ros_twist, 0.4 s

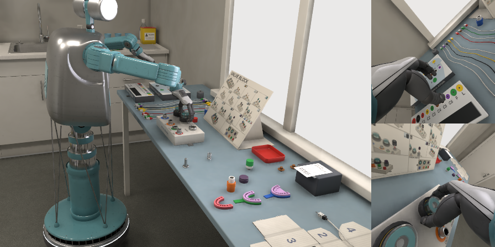R 477 -246 77, 0 0 -100, 28 -96 0, 53, tips 17 13 125, 24 80 126, 7 80 126. L 451 310 165, 0 0 -100, -100 0 0, 54, tips 15 -12 124, 24 -81 125, 6 -81 125. Base. Camera -185 -1861 716, 36 86 -36, 93 -37 3

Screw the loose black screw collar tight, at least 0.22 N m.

right_twist: {linear: {x: 0.000, y: 0.000, z: 0.000}, angular: {x: 0.01, y: -0.01, z: 0.17}}
right_gripper: {position: 0.058}
right_thumb: {thumb_x: 0.003, thumb_y: -0.030, thumb_z: 0.003}
right_index: {index_x: 0.001, index_y: 0.019, index_z: 0.002}
right_middle: {middle_x: 0.000, middle_y: 0.018, middle_z: 0.003}
left_twist: {linear: {x: 0.000, y: 0.000, z: 0.000}, angular: {x: 0.00, y: 0.00, z: 0.00}}
left_gripper: {position: 0.054}
left_thumb: {thumb_x: 0.000, thumb_y: 0.000, thumb_z: 0.000}
left_index: {index_x: 0.000, index_y: 0.000, index_z: 0.000}
left_middle: {middle_x: 0.000, middle_y: 0.000, middle_z: 0.000}
cmd_vel: {linear: {x: 0.000, y: 0.000}, angular: {z: 0.000}}
